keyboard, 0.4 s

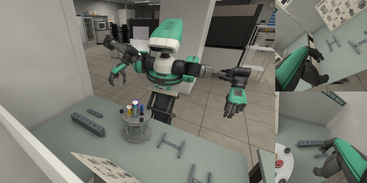R -127 365 726, 0 100 -1, -95 0 -33, 54, tips 15 12 125, 23 81 126, 7 81 126, -10 41 66, -21 39 59. L 475 439 519, -1 100 0, 45 0 89, 46, tips 15 -16 124, 24 -77 125, 6 -77 125, -10 -40 66, -22 -39 60. Base. Camera 703, 0 51 86, 100 1 0

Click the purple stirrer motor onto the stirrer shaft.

R> a8 f1 w7 q2 L> x1
